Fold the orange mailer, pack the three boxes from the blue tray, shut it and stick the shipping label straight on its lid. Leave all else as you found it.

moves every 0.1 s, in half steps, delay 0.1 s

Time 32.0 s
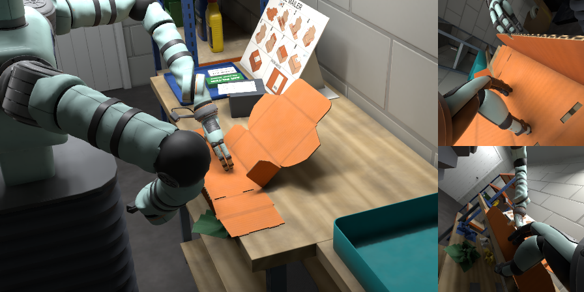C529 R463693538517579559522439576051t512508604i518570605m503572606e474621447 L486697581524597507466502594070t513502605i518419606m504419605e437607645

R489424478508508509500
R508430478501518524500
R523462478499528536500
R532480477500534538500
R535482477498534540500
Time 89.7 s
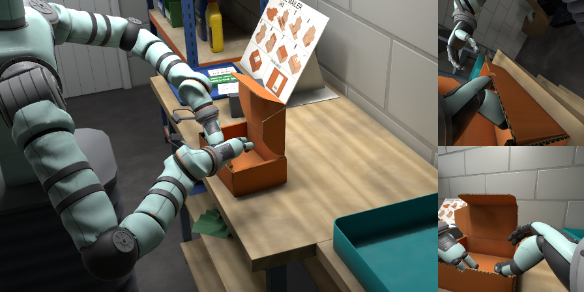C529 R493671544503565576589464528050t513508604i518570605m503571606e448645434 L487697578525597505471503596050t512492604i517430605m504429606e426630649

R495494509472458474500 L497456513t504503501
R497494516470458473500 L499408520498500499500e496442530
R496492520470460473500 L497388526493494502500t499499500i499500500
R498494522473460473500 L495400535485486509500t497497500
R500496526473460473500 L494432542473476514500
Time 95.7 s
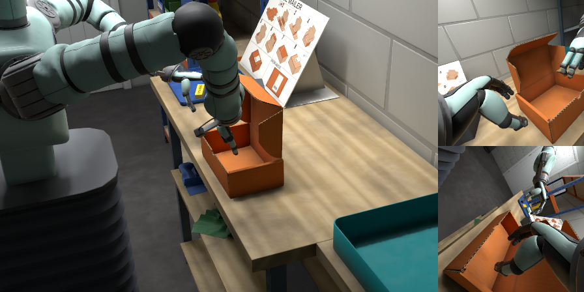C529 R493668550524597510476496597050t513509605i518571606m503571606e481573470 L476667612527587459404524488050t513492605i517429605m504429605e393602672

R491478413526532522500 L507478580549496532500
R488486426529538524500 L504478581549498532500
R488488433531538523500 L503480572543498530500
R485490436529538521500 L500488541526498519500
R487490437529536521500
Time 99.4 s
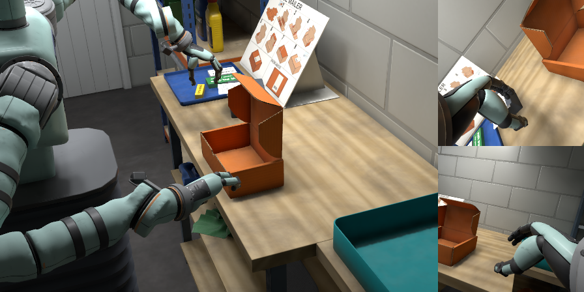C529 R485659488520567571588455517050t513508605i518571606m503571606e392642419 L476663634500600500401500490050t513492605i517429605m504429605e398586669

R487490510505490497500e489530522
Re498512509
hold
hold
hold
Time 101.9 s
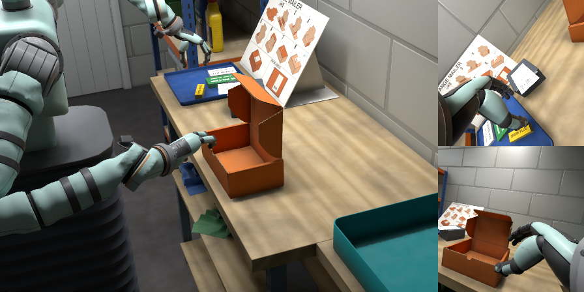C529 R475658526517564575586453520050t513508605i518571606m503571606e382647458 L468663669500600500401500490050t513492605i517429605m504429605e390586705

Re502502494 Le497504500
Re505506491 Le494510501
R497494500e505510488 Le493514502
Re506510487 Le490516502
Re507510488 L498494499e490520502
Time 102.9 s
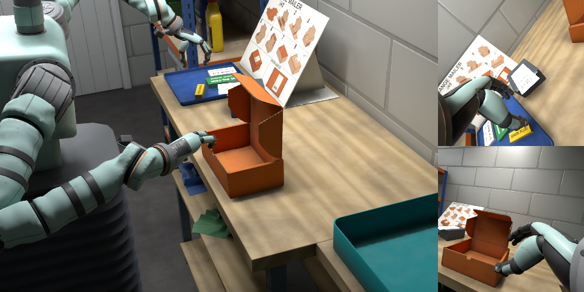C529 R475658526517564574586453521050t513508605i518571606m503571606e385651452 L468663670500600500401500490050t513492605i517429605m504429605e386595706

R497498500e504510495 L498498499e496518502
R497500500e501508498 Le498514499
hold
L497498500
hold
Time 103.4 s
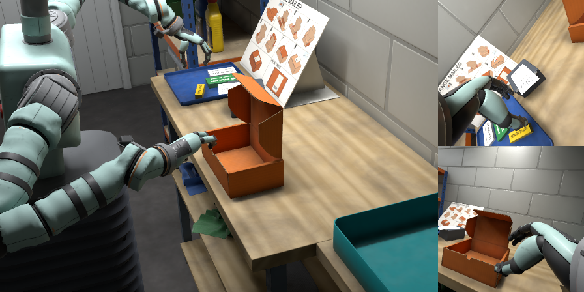C529 R475658526517564575586453521050t513508605i518571606m503571606e385652451 L468662670500600500401500490050t513492605i517429605m504429605e385598707

hold
hold
L509502523500476500500t500503500i500497500m500497500
L519504544500452500500t500508500i500492500m500492500
L523506550500444500500
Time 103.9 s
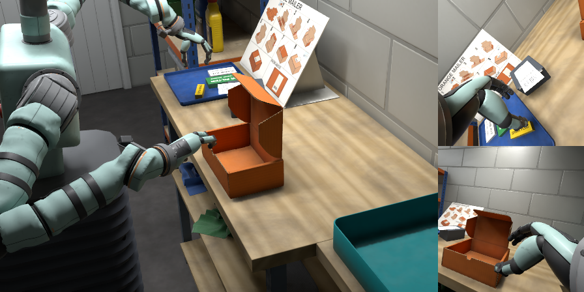C529 R475658526517564575586453520050t513508605i518571606m503571606e386653451 L470663674500600500404500473056t513495605i517426605m504426605e387598706

L522506552501442498500
L522504552501442498500i500499500
L522504552501444498500
L522506552502444501500
L522506552502442501500
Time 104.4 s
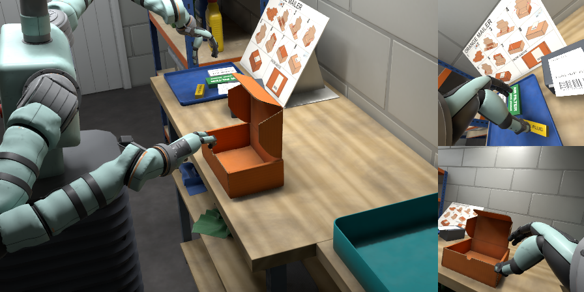C529 R475658526517564575586453520050t513508605i518571606m503571606e385653451 L477665689500600499432499427066t513500605i517421605m504422605e397599704

L523504550501442498500
L524504553501444498500
L524504553503444500500
L522506552503442500500e554500472
L522506552503442500500
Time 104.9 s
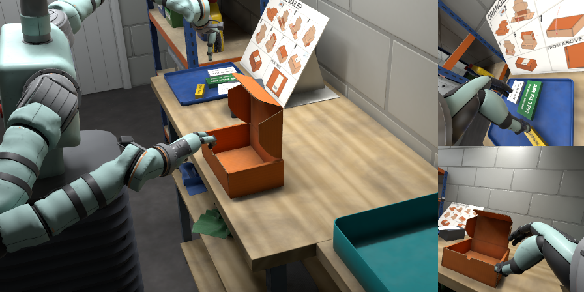C529 R475658526517564575586453520050t513508605i518571606m503571606e385653451 L484668703500600499479499402066t513500605i517421605m504421605e410599699

L522508552503444500500
L519528546501448498500
L515552538501456498500
L508558525500474500500
L502552510
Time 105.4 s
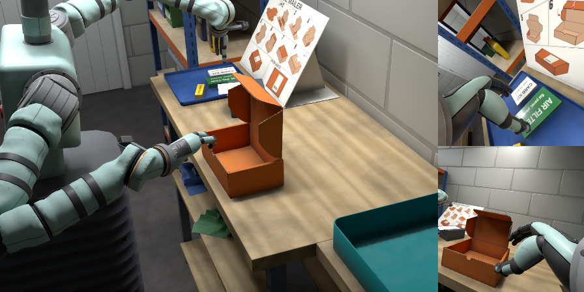C529 R475658526517564575586453520050t513508605i518571606m503571606e385653451 L489678714500600499521499402066t513500605i517421605m504421605e423607692

L497530500
hold
hold
hold
L503532500t500503500i500497500m500497500
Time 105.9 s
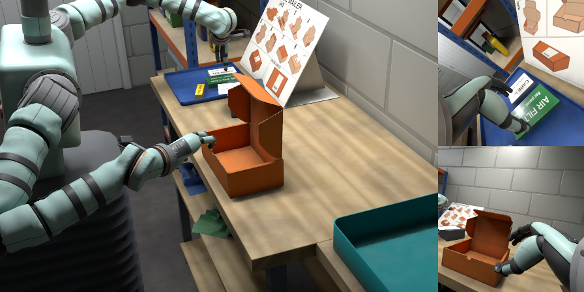C529 R475658526517564575586453520050t513508605i518571606m503571606e385653451 L489682714500600500521500402066t513500605i517421605m504421605e424610692

L503566500
L503564500i500498500m500498500
L500546500501500498500
L497522500
hold
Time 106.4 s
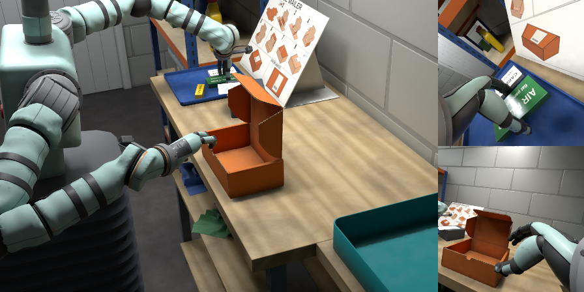C529 R475658526517564575586453520050t513508605i518571606m503571606e385653451 L490696714500600500521500402071t513503605i518419605m504419605e427618690

hold
hold
Lt500498500i500503500m500503500
Lt500493500i500509500m500508500
Lt500489500i500511500m500510500
Li500505500m500505500
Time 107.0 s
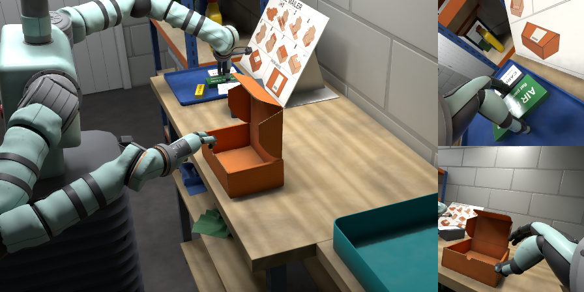C529 R475658526517564575586453520050t513508605i518571606m503571606e385653451 L490696714500600500521500402061t513498605i517425605m504424605e427618690

Lt500498500i500503500m500504500
Lt501487499i500510499m500505499
Lt502470495i500522497m500511498
Lt503456488i499529494m500515497
Lt503458488
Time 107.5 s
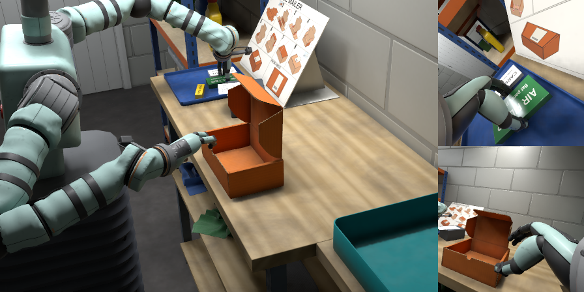C529 R475658526517564575586453520050t513508605i518571606m503571606e385653451 L490696714500600500521500402052t513494605i518429605m504428605e427618690

Lt503460489m500515497
Lt502465492i500525496m500514498
Lt501472495i501521497m500511498
L497490500t501480497i501515498m501508499
L497454500t500485498i500511499m501506499
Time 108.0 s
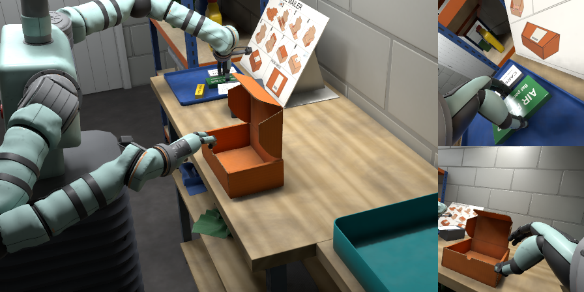C529 R475658526517564575586453520050t513508605i518571606m503571606e385653451 L490696714500600500521500402052t513494605i518430605m503429605e427618690

L498414499t500489500i500508500m500505500
L497394497t500491500i500506500m500504500
L496400499t501489500i500507500
L497438500t501481499i499511499m500505499e495466496
L499478502t502471496i499517497m500509498
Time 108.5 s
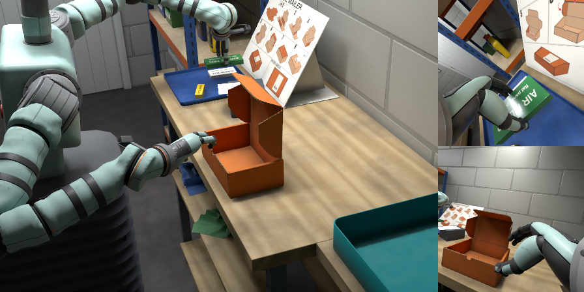C529 R475658526517564575586453520050t513508605i518571606m503571606e385653451 L489674714501600500521500402054t512496605i518430605m504429606e423605692

Lt503466494i499521497m500511498
Lt502467494
L496496489500502500500t502471495i500519497m500510498
L489494441500516500500t502473496i500518497m500509498
L481492391500532500500t502474497i500517498
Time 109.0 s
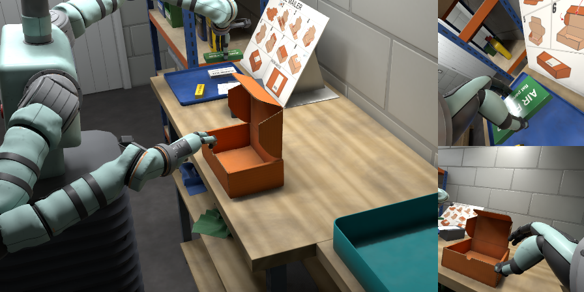C529 R475658526517564575586453520050t513508605i518571606m503571606e385653451 L489673711500600500519500402052t513494605i518430605m504429605e422603692

L476492369500540500500t502476497i499515498m500508499
L477492364500540500500t502478497i499514498m500507499
L478494366499540502500
L478494366499540502500t501479498i500513499
L477494364499540502500t501480498
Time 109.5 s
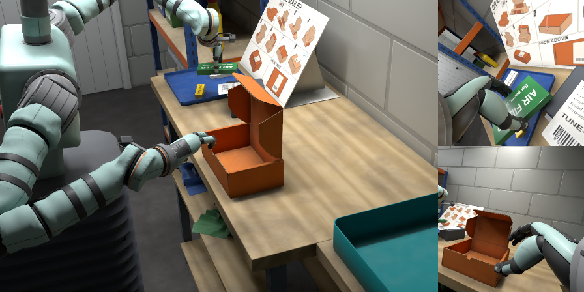C529 R475658526517564575586453520050t513508605i518571606m503571606e385653451 L484672676501600501482501402053t513495604i517430605m504429605e423596688

L477494364499540502500i500512499m500506499
L477492364499540502500t501481498
L477492364499540502500
L477494364499540502500
L478494366497540500500
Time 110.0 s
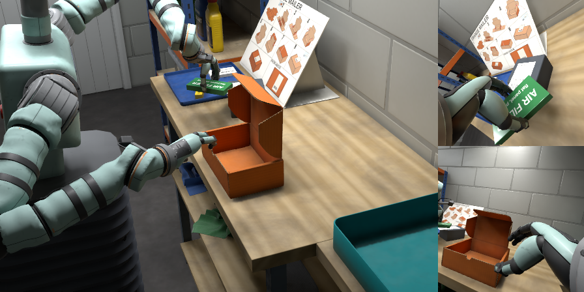C529 R475658526517564575586453520050t513508605i518571606m503571606e385653451 L478670639500600501447501415053t513495604i518430605m504429605e434592673

L478494366497540500500
L478494366499540502500e539506421
L481494365499542502500e536516421
L489494365497542500500
L513498368497538500500
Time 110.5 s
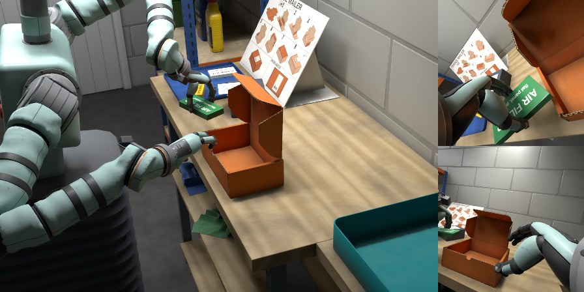C529 R475658526517564575586453520050t513508605i518571606m503571606e385653451 L474670602499600501419500441053t513495604i518430605m504429605e444593651

L537500376498536499500
L557506389498532499500
L572512409496528499500
L577522450496518499500
L575534487
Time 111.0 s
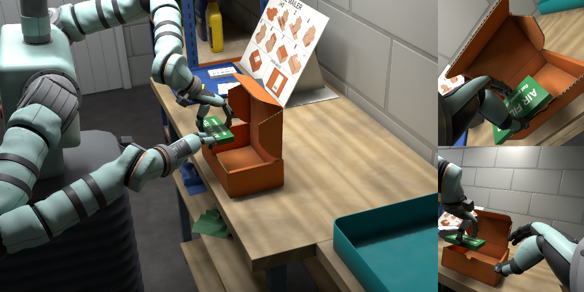C529 R475658525517564575586453520050t513508605i518571606m503571606e386652451 L488672572499600501406499467053t513495604i518430605m504429605e450606633

L556552502
L530566504
L513574503
L503574503
L499558502
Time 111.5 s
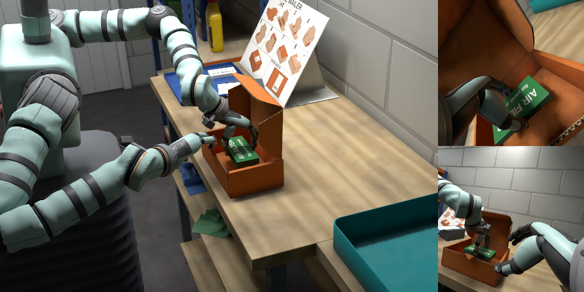C529 R475658526517564575586453520050t513508605i518571606m503571606e385652451 L499689572499600500405499468053t513495604i518430605m504429605e451621630

L497538500
L497518503
hold
hold
L497502500
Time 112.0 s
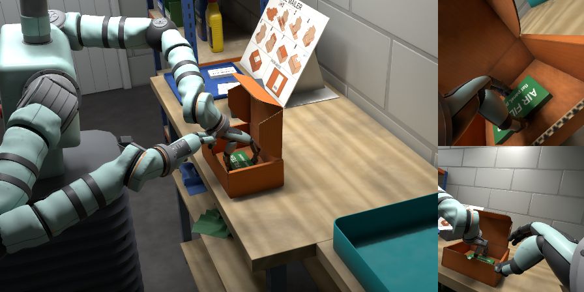C529 R475658526517564575586453520050t513508605i518571606m503571606e385653451 L499696572500600500405500468053t513495604i518430605m504429605e450625629

Lt500486499i499509499m500505499
Lt500495500i500503500m500502500
Lt500501500i500499500m500499500
Lt500501500i500499500
Lt500501500i500498500m500498500
Lt500502500i500498500m500497500
Lt500505500i500494500m500494500
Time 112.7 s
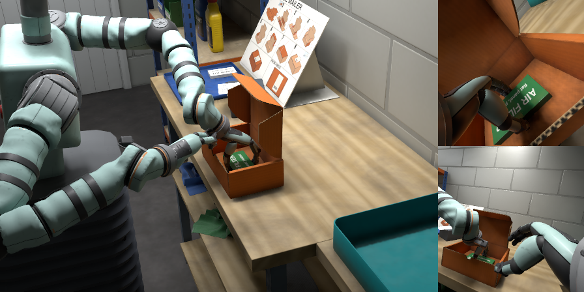C529 R475658526517564575586453520050t513508605i518571606m503571606e385653451 L499697572500600500405500468058t513497604i518428605m504427605e450625629

Li500493500m500494500
Lt500502500
hold
Lm500499500
hold
L499488502
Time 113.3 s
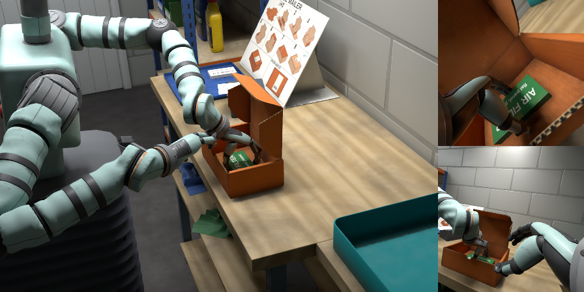C529 R475658526517564575586453520050t513508605i518571606m503571606e385653451 L499697572500600500405500468068t513501604i518420605m504421605e450625629

L499440502
L492392501
L462382500
L432398501
L413430530500490500500
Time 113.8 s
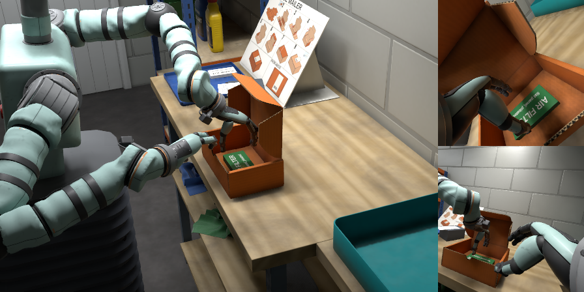C529 R475658526517564575586453520050t513508605i518571606m503571606e385653451 L494676571500600500405500468068t513501604i518420605m504421605e450609634

L408462564502480501500
L421482596502474501500
L439492615502468501500
L463496627500466503500
L485496632502464504500
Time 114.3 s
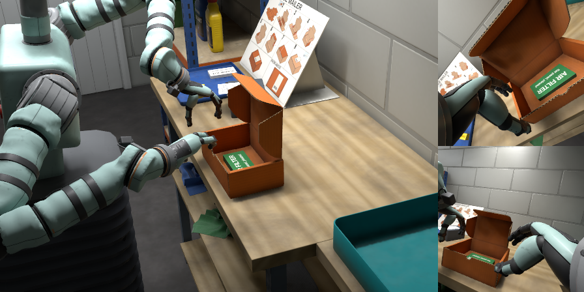C529 R475658526517564575586453520050t513508605i518571606m503571606e386653451 L474669594501600499414501449068t513501604i518420605m504421605e444593652

L501498635503464503500e467490587
L509498634502464501500e463502589
L513498635502464501500e457504587
L513498635502466501500
L512496637503466500500
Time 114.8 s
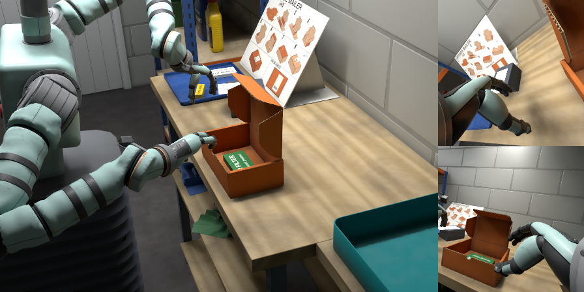C529 R475658526517564575586453520050t513508605i518571606m503571606e385653451 L476669630500600499435499424068t513501604i518420605m504421605e432593676

L511496635503466500500
L512498634502466501500
L513498635500464500500
L513498635501464498500
L513498635503466500500
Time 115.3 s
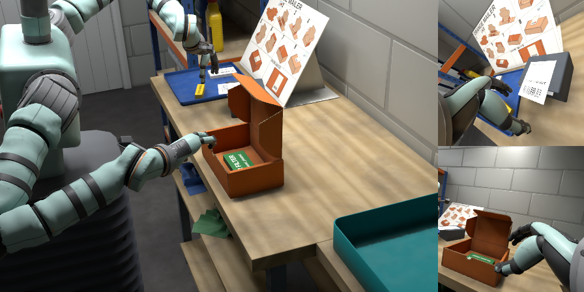C529 R475658526517564575586453520050t513508605i518571606m503571606e385653451 L480669666500600499463499407068t513501604i518420605m504421605e419595692

L513498635503466500500
L512496634501466498500
L512498634501466498500
L513498635503466500500
L513496635503466500500
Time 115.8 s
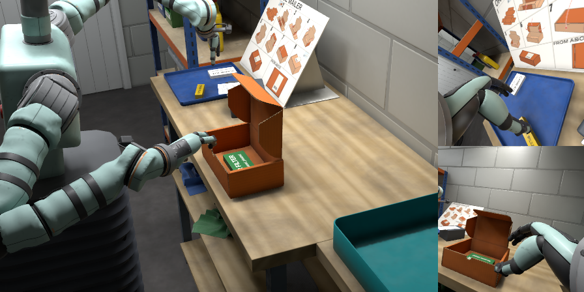C529 R475658526517564575586453520050t513508605i518571606m503571606e385653451 L484669703499600499494499400068t513501604i518420605m504421605e414600697

L512500631501466498500
L510524614503470497500
L506548593504476498500
L502554554
L500548518
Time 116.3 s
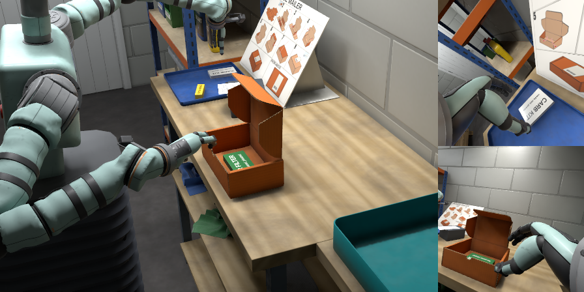C529 R475658526517564575586453520050t513508605i518571606m503571606e385653451 L487676733499600499521499402068t513501604i518420605m504421605e421612695

L499528502
L497508497501500498500
hold
hold
L503532500
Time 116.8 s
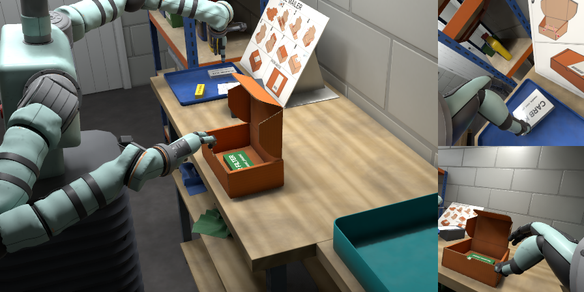C529 R475658526517564575586453520050t513508605i518571606m503571606e385653451 L487682734500600500521500402068t513501604i518420605m504421605e422615695

L505564497500498500500
L504564498
L500546500
L497524500
hold
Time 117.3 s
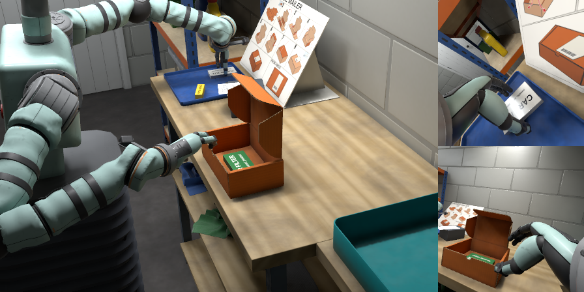C529 R475658526517564575586453520050t513508605i518571606m503571606e385653451 L488696733499600500522500402068t513501604i518420605m504421605e425624692

hold
hold
Lt500496500i500503500m500503500
Lt500493500i500508500m500509500
Li500510500m500507500
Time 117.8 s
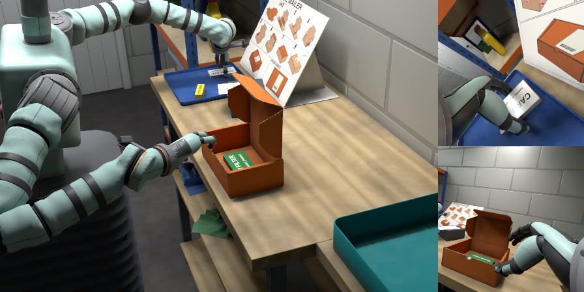C529 R475658526517564575586453520050t513508605i518571606m503571606e385653451 L488696733500600500522500402062t513498604i518424605m504424605e425624692

Lt500494500i500505500m500505500
Lt500498500i501500500m499500500
Lt501482499i500510499m500505499
Lt502466494i499521497m500511498
Lt503456487i499530494m501516497
Lt503460488i499528494
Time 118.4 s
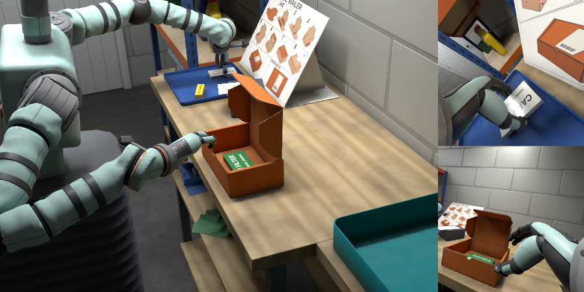C529 R475658526517564575586453520050t513508605i518571606m503571606e385653451 L488696733500600500522500402050t513491605i518429605m503429605e425624692

Lt503462489i499527494
Lt503468492i499521496m500512498
Lt502476496i499516498m500509499
L498490499t501483498i500511499m500507499
L498452499t501488499i500508500m500505500
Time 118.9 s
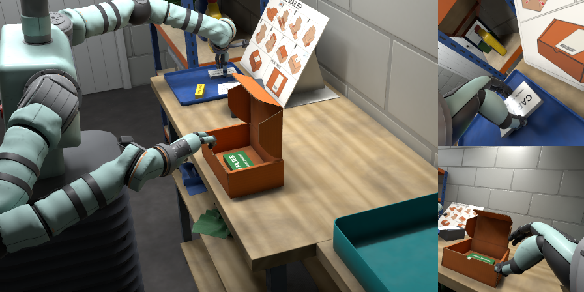C529 R475658526517564575586453520050t513508605i518571606m503571606e385653451 L488696733500600500522500402050t513492605i518430605m504429605e425624692

L497410500t501491499i500506500m500504500
L496394499t500492500i499505500m500503500e485440509
L496398499t500488499i499509499m500506499e490444502
L497436500t501478497i499515498m500509498
L498478499t503465492i500523496m500513498
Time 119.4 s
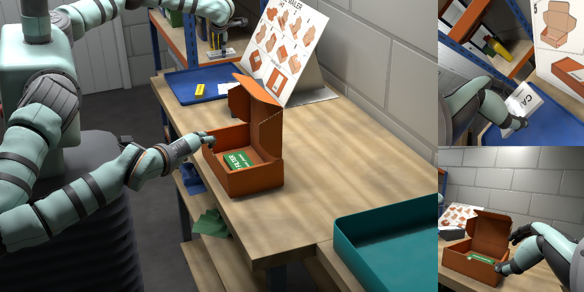C529 R475658526517564575586453520050t513508605i518571606m503571606e385653451 L488673733500600500521500402051t513493605i517430605m503429605e421610694

Lt503460488i500526494m500514497
Lt503463490i500524495m500513497
L496498492500502500500t502469493i499519497m500511498
L490494443500514500500t501477496i499515498m500508499
L482492392500528500500t500483498i499511499m501506499
